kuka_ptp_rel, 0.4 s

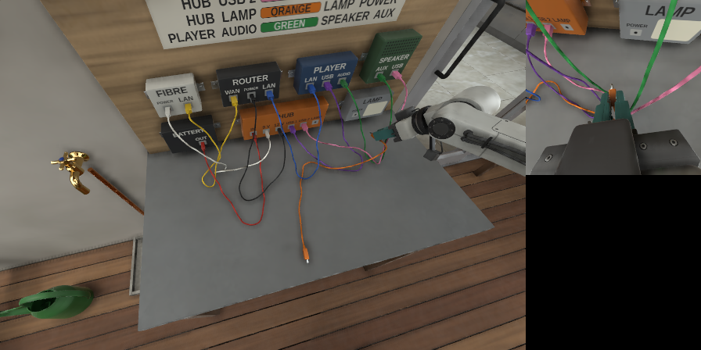R joints 81 73 -104 98 70 -45 3, 872 -288 120, 53 18 -83, 31 -95 0, 11. Torso joints 495. Base. Head -14 57. Camera 510 178 603, 53 -13 -84, -24 -97 0

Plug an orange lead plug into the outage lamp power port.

PTP_REL {A1 -11.80, A2 -2.30, A3 3.76, A4 -13.96, A5 -9.00, A6 -1.20, A7 17.20}
GRIP(0.0)
